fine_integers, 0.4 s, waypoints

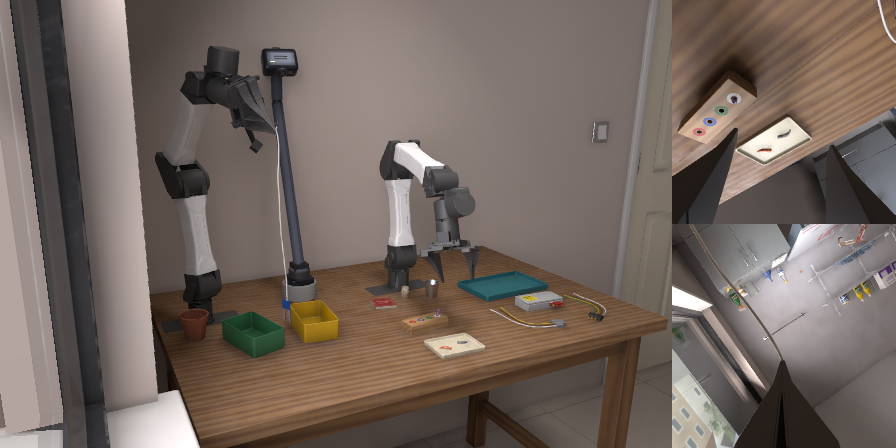R 325 -180 511, 93 31 -21, -22 91 36, 0. L 347 299 125, 36 -8 -93, 74 63 23, 75. Camera 1452 -561 608, -88 41 -24, 42 91 0
32547,-18022,51124,480,18145,5004,0,34672,29888,12504,12023,25024,1242,7500

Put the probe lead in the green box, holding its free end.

25939,-20899,50647,-1679,18121,3829,0,34671,29892,12502,12022,25025,1242,7500
